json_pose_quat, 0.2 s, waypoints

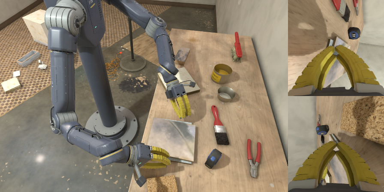R 535 -643 929, 84 19 -51, -50 -11 -86, 0. L 609 -421 929, 44 -68 -59, 32 -50 81, 0. Camera 493 -933 1640, -10 65 -75, 99 14 -1
{"right": {"position": [0.535, -0.643, 0.929], "rotation": [0.385, -0.680, 0.543, -0.308], "gripper": 0.000}, "left": {"position": [0.609, -0.421, 0.929], "rotation": [0.436, 0.855, 0.250, 0.127], "gripper": 0.000}}

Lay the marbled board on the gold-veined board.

{"right": {"position": [0.535, -0.642, 0.924]}, "left": {"position": [0.609, -0.422, 0.924]}}
